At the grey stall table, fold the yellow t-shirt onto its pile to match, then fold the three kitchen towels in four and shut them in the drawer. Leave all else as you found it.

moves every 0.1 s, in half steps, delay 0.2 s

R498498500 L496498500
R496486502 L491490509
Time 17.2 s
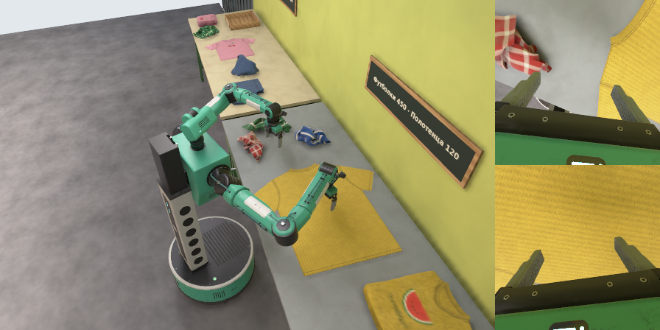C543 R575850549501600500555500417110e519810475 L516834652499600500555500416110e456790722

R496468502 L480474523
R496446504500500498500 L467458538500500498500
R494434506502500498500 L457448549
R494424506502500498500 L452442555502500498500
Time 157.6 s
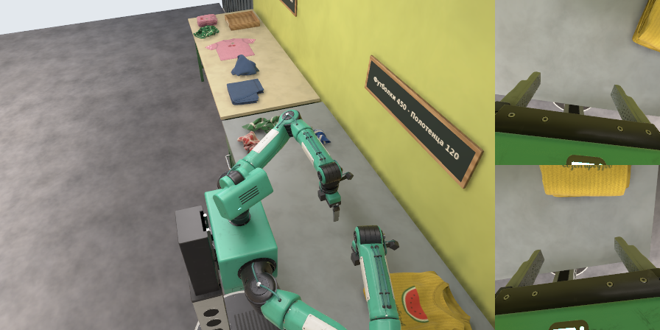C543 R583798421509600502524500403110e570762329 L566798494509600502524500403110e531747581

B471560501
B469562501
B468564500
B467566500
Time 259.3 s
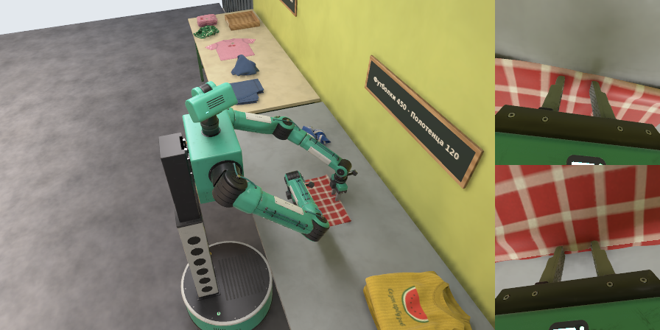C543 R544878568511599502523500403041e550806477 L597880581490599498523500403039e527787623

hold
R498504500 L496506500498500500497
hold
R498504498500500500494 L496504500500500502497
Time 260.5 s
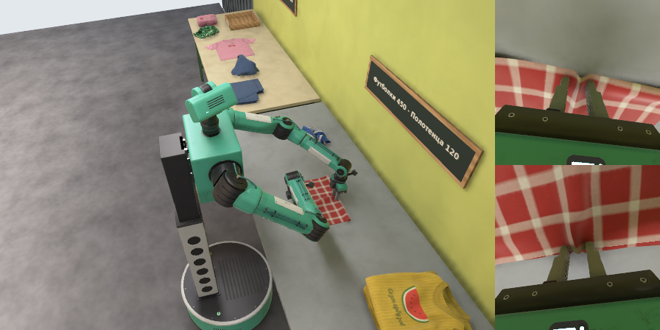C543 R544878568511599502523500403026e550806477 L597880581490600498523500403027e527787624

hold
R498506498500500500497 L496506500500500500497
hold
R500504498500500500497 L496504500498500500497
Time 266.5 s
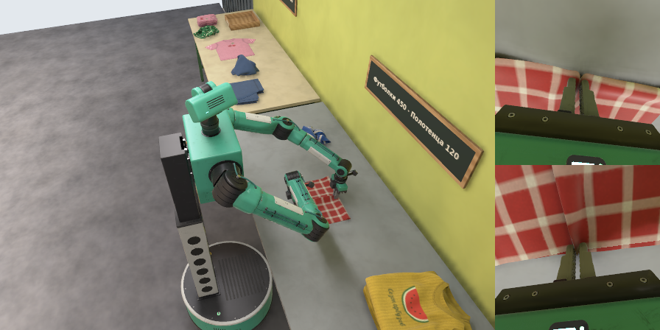C543 R544878568511599502523500403007e549806477 L597880581490600498523500403007e527787624

R500506498500500500497 L494506500500500502497
hold
R498504498 L496504502
L496506502500500500495
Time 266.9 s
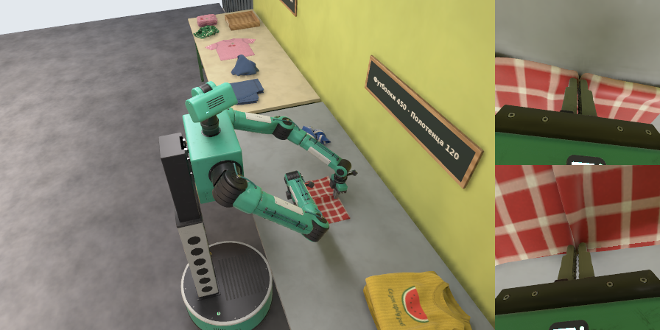C543 R544878568511599503523500403006e549806477 L597880581490600498523500403005e527787624

R500506498
hold
hold
hold
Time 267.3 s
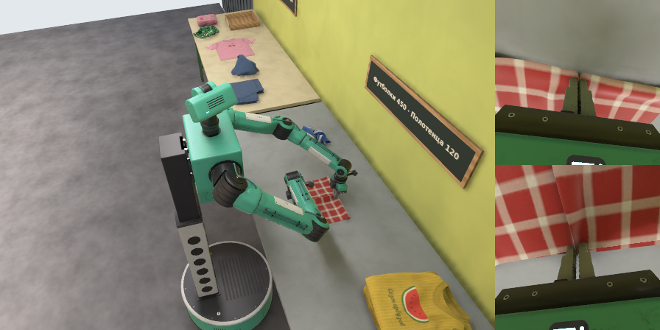C543 R544878568511599503523500403006e549806477 L597880581490599498523500403002e527787624

hold
L496504500
hold
R498504498
L496506502
hold
R500506498
hold
L496504502
hold
L496506500
hold
R498504498
hold
R500506498
L496504502
hold
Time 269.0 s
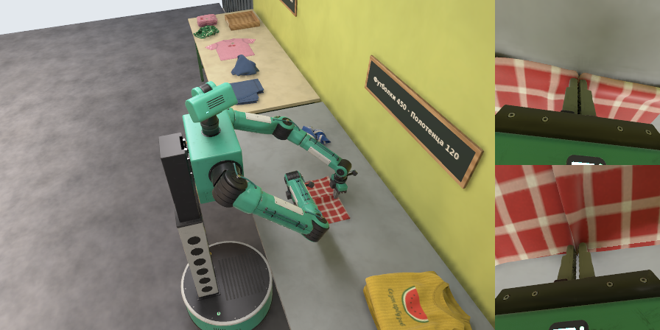C543 R544878568511599503523500403006e549806477 L597880581490599498523500403002e527787624

hold
L496506500
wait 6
R498504498 L496504502
hold
R500506498
L496506500
hold
hold
hold
hold
L496504502
hold
R498504498
L496506500
hold
R500506498
L496504500
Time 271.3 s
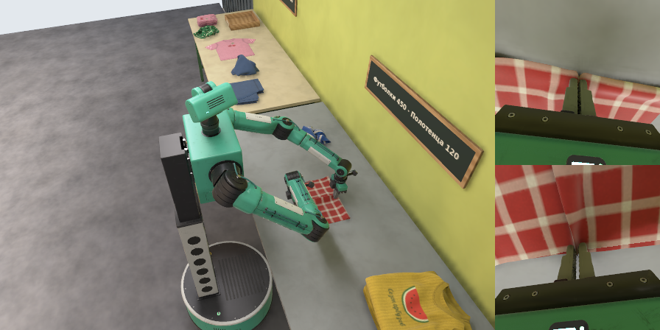C543 R544878568511599503523500403006e549806477 L597880581490599498523500403002e527787624

hold
hold
L496506502
hold
hold
R498504498
L496504500
R500506498
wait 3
R500488498 L496486502
R500468498500498502500 L496466502
R500454500 L498452500498498500500
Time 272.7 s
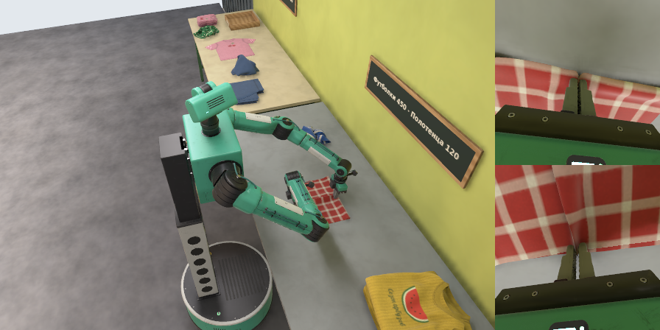C543 R544878568511599503523500403006e549806476 L597880581490599498523500403002e527787624

R496452500 L498450500
R496452500 L496448500
R498456500 L496454500
R500472500 L498470500
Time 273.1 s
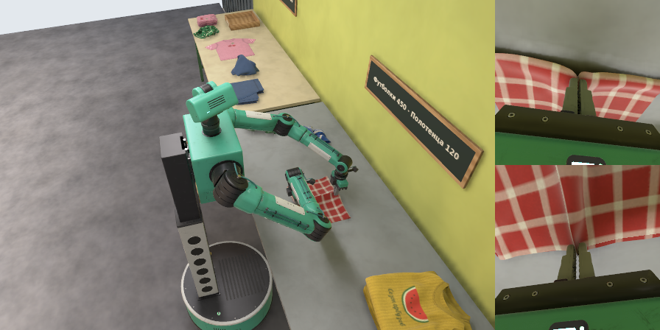C543 R544871568510599503523500403006e551804475 L597872581490599497524499403002e528784628

hold
L498498500
hold
hold
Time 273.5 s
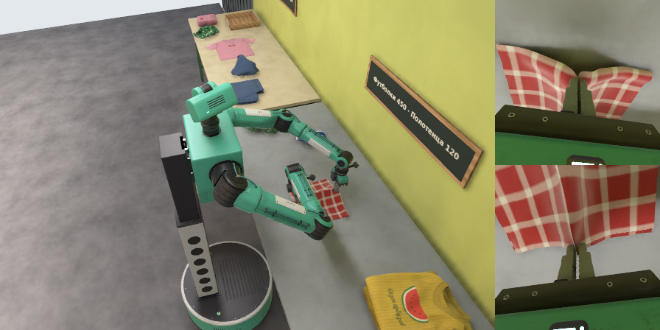C543 R544865568510599503523500403006e552801475 L597866581490599497523499403002e528781631

hold
R496484500498500502500e506486504 L496482498e504486500
R496468500 L496466498502500498500
R496452500498500502500 L496450500502500496500
R496446500498500504500 L494446500502500496500
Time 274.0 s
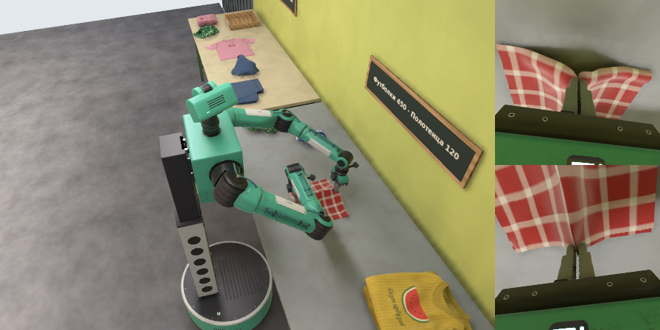C543 R544864568510600502523500403006e553801475 L596865581490599497524499403002e528780631

R494436500 L494434498502500494500
R494432498498500504500 L492430499502500494500
R488434497498500504500 L486430497502500494500
R482436495498500504500e514472505 L480434493502500494500e498460524
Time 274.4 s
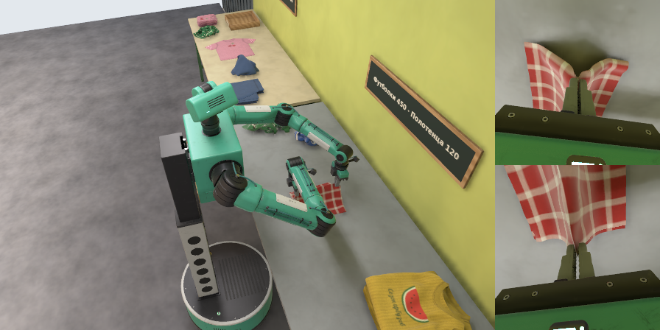C543 R543853568507600502524500403006e555796476 L596854581493600498523500403002e528773636

R472436496498500504500 L471438492503500492500
R466438494498500504500 L463440492503500492500
R459444491498500506500 L457444491501500492500
R455448491 L457446489501500492500
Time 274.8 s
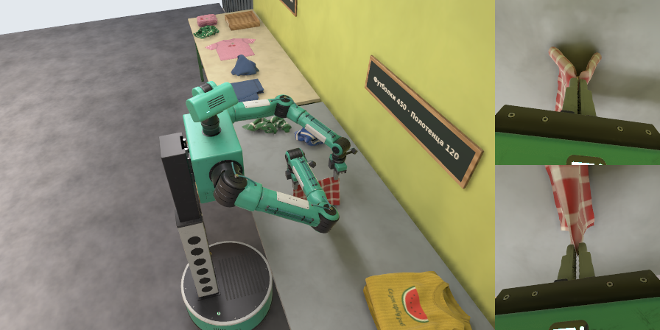C543 R540840567504600501523500403006e558791477 L593840580499600500523500403002e527764643

R457454491498500504500 L459454489501500492500
R463458492e513470511 L463460490501500492500
R471468492498500504500e516460505 L471470492502500494500
R480476493e512464505 L480476493
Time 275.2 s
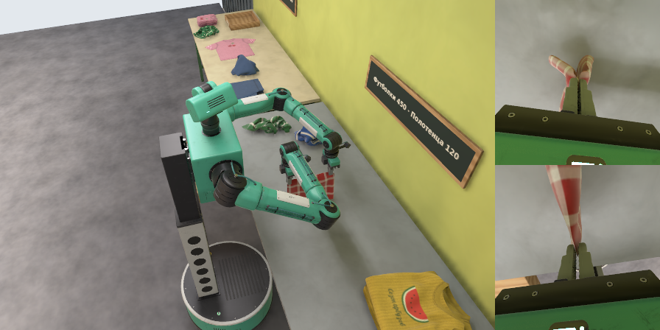C543 R531829566501600500524500403006e559789479 L584830578505600501523500403002e525759650

R488488497e506482502 L488486497
hold
hold
hold
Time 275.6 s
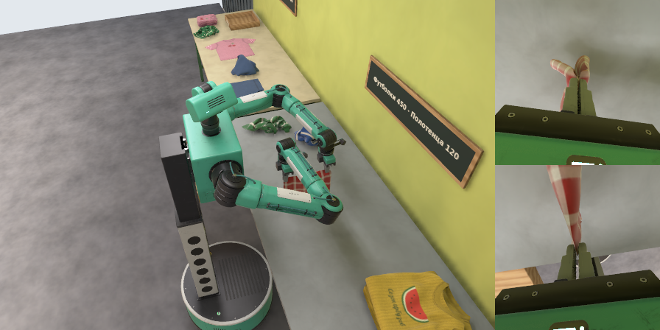C543 R527824565500600500524500403006e561782480 L580825577508600502523500403002e524756652

hold
R498498498 L498498498500500498500
L498500496
hold
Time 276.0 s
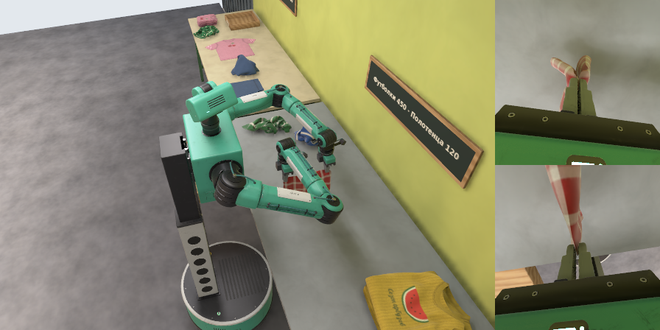C543 R527824565499600500524500403006e561782480 L580825577508600502523500403002e524756652

hold
hold
hold
hold
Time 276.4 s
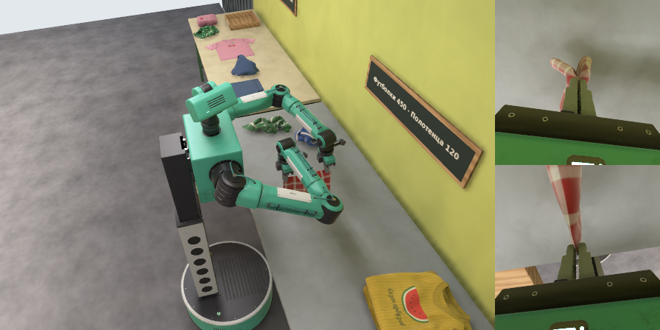C543 R527824565499600500524500403006e561782480 L580825577509600502523500403002e524756652

hold
hold
hold
hold
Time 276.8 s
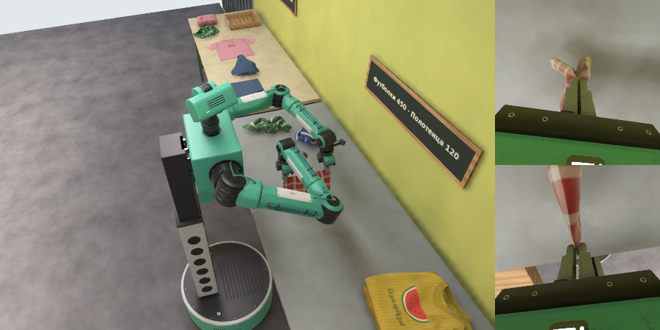C543 R527824565499600499524500403006e561782480 L580825577509600502523500403002e524756652

hold
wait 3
B498502500
B496507500
B493512500
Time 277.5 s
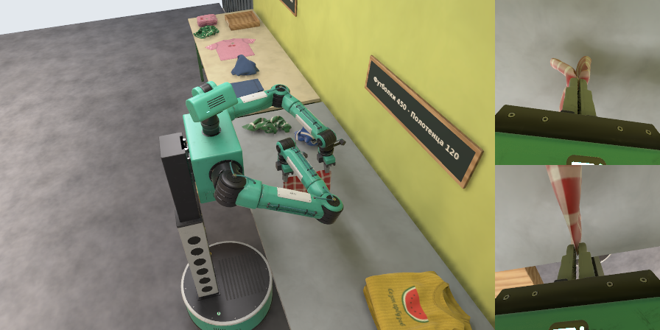C543 R527824565499600499524500403006e561782480 L580825577509600502523500403002e524756652

B490517500
B486522500
B483527500
R496498502 B480532500
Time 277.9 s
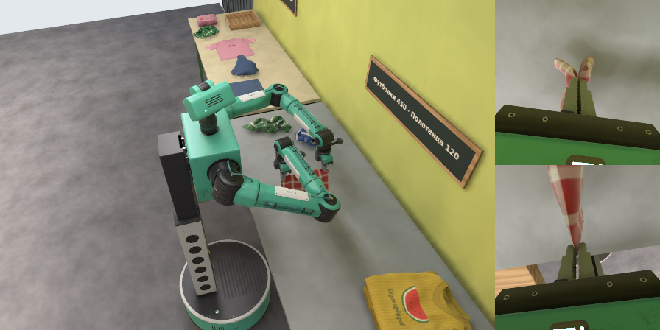C543 R524824568499600500524500403006e558782483 L577825580508600502523500403002e520756656

B477536500
B474541499
B472544499
B470548500
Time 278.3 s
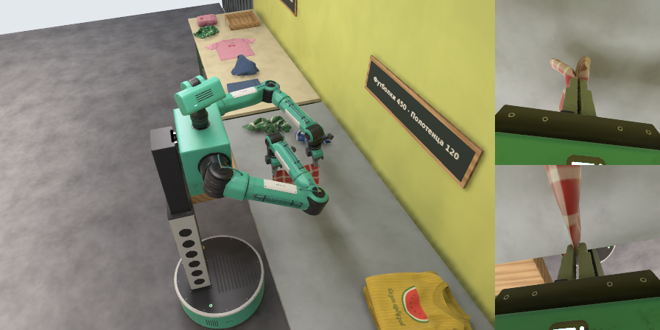C543 R513824578499600500524500403006e547782494 L566825590508600502523500403002e509756666

L496498502 B468551500
B466555500
B465557500
B463559500
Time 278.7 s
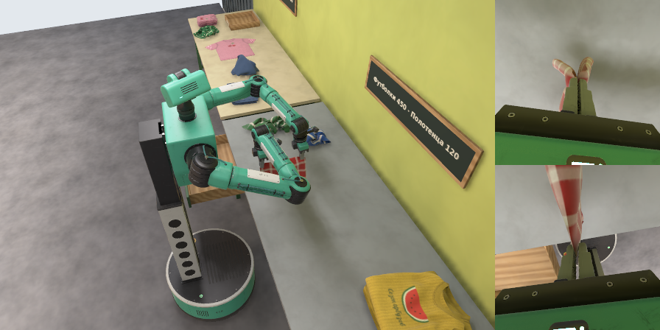C543 R496824594499600500524500403006e530782510 L549825606508600502523500403002e493756682

B461561499
B460563499
B460565500
B459565500
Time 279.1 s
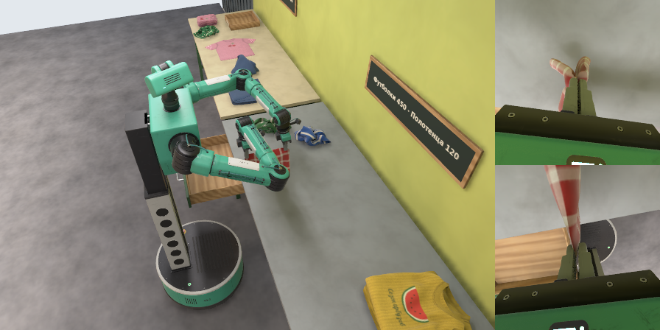C543 R476824614499600500523500403006e510782530 L528825626508600502523500403002e472756702

B459566500
B459566500
B459565500
B459564499
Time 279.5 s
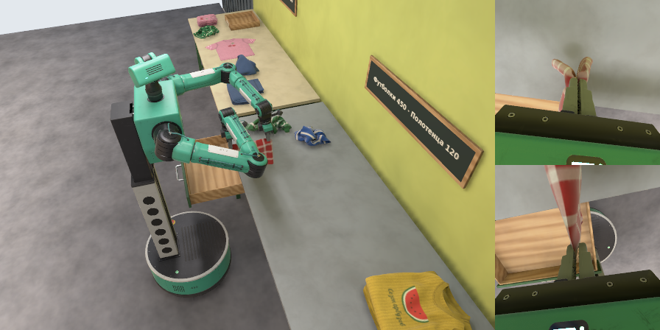C543 R453824637499600499523500403006e487782552 L505825649508600502523500403002e449756724

B460564499
B461562500
B462560500
B464558500
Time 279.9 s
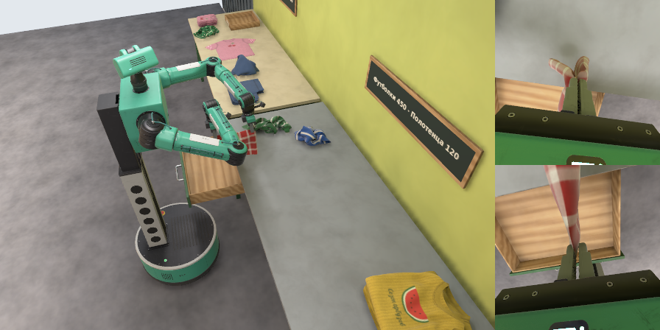C543 R430824659499600499523500403006e464782574 L483825670509600502523500403002e427756746

B466555500
B468552500
B469548499
B472545499
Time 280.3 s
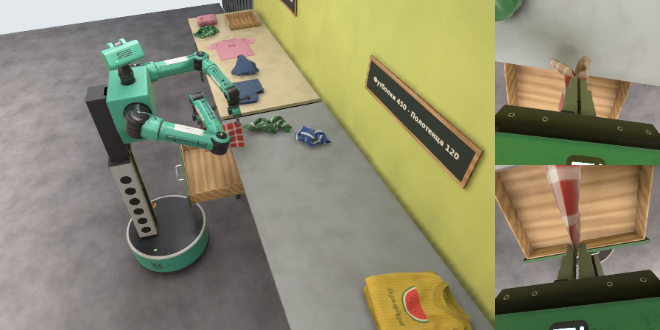C543 R409824679500600499523500403006e443782594 L462825691509600502523500403002e406756766

B474541500
B477537500
B479533500
B483528500
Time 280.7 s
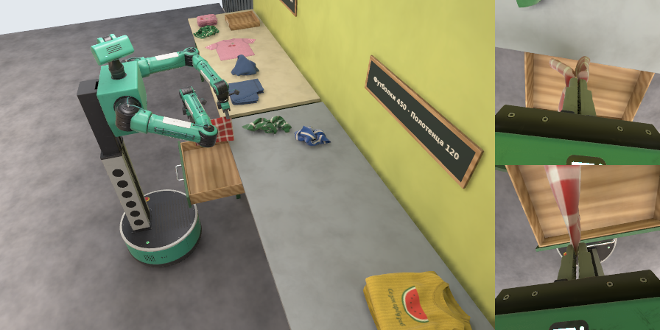C543 R393824694500600499523500403006e427782609 L446825706509600502523500403002e391756782

B486523500
B489518500
B491513500
B495508500
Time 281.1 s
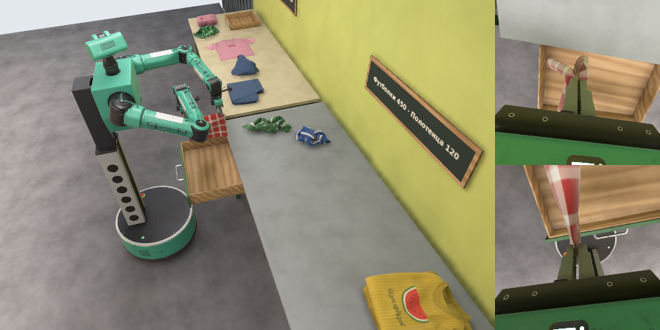C543 R383824705500600499523499403006e417782619 L436825716509600502523500403002e380756792

hold
hold
hold
hold
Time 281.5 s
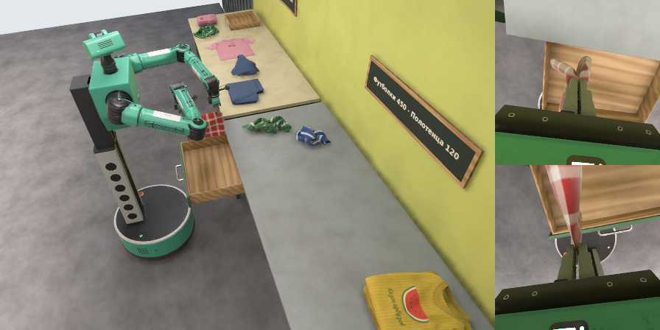C543 R380824708500600499523499403006e414782623 L433825719509600502523500403002e377756795

hold
hold
hold
hold
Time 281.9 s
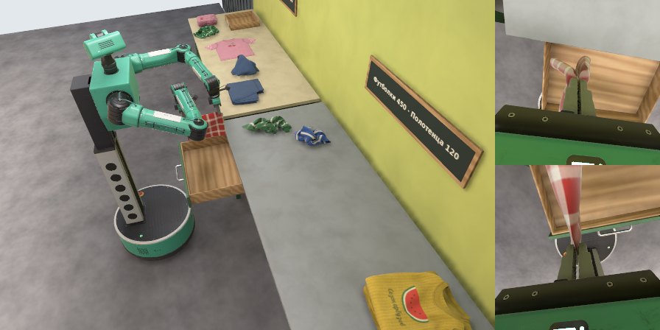C543 R380824707499600500523500403006e414782622 L433825719509600502523500403002e377756795

hold
hold
hold
hold
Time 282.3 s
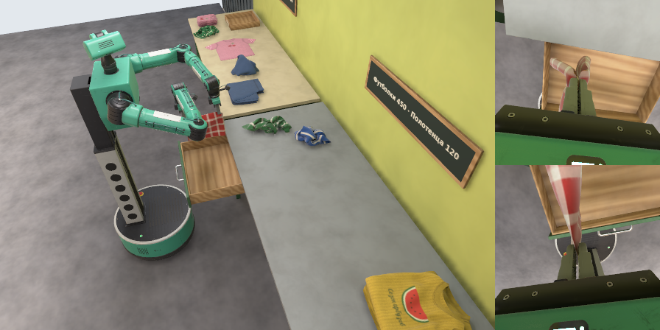C543 R380824707499600500523500403006e414782622 L433825719509600502523500403002e377756795

hold
hold
hold
hold
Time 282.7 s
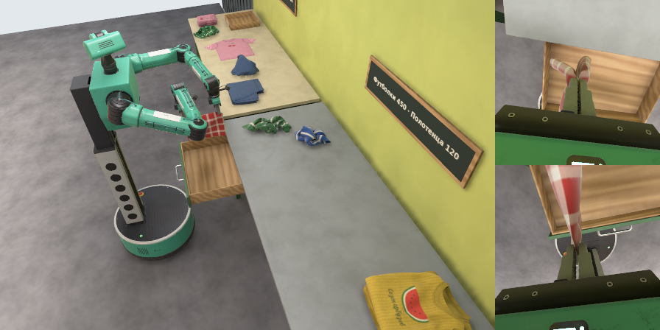C543 R380824707499600500523500403006e414782622 L433825719509600502523500403002e377756795

hold
hold
R489500511508500501500 L489500511508498501500
R481504521516500503500 L482504523516498503500
R478506528520500505500 L478504528518498503500
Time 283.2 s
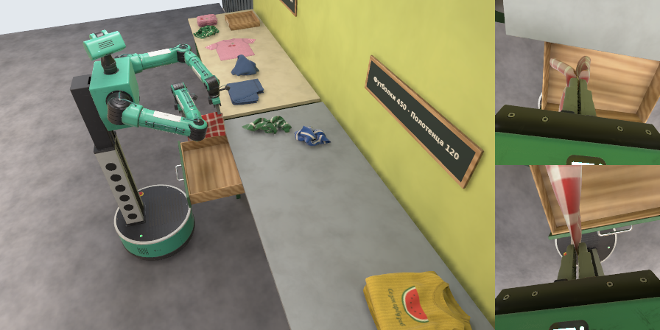C543 R380824707499600500523500403006e414782622 L433825719509600502523500403002e377756795

R478504530520500505500 L476504528520498503500
R476504530518500505500 L478504530520498503500
R478504528518500503500 L478504528518498503500
R485502517512500501500 L485500517512498501500
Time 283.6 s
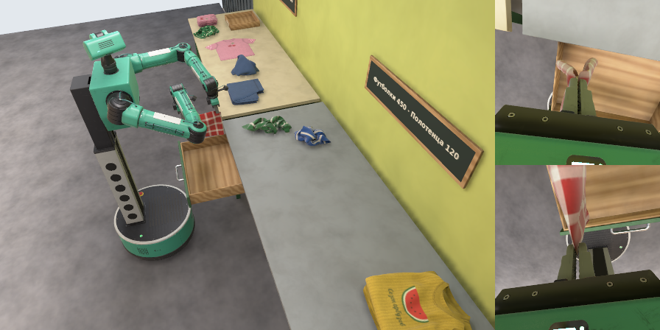C543 R377825713497599512523512403006e412786622 L429826724507599514524512404002e377754795

hold
L498498500
hold
hold
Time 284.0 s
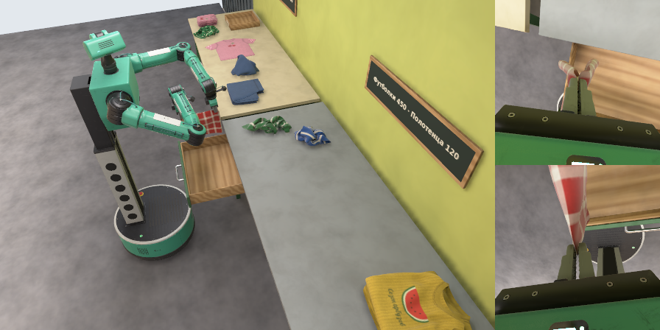C543 R374826716495598520523521405006e411789621 L427827728506597523525521405002e378753795

hold
hold
hold
hold
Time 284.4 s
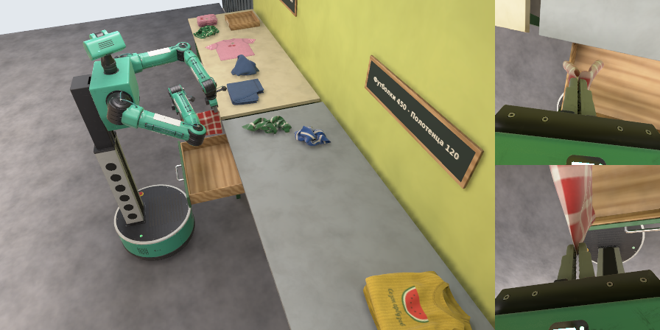C543 R374826716495598520523521405006e411789621 L427827728505597523525521405002e378753795

R498504500 L498504498
R498516500e500516498 L498516498e502514496
R498530498e502530498 L498530500e502530496
R498542498e502544496 L498542500e502544498
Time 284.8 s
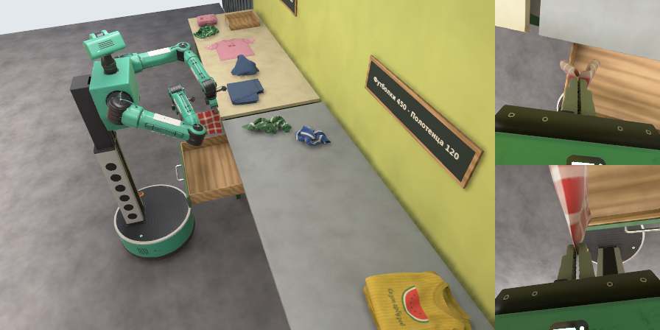C543 R374826716495598520523521405006e411789621 L427827728506597523525521405002e378753795

R500550500e498548496 L498550500e502552498
R498552500e498548496 L498550500e502550496
R498546498e500544496 L498544500e502548498
R496540498e500544498 L498540498e502544498
